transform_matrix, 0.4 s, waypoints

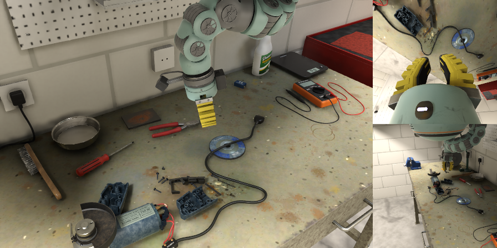R 122 241 227, -10 -19 -98, 88 -48 0, 21. Camera -383 631 667, 67 -44 -59, -55 -84 0
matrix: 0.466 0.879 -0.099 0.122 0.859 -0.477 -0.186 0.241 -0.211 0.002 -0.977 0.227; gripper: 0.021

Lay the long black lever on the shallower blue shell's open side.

matrix: 0.467 0.879 -0.099 0.122 0.859 -0.477 -0.186 0.241 -0.211 0.002 -0.977 0.126; gripper: 0.019
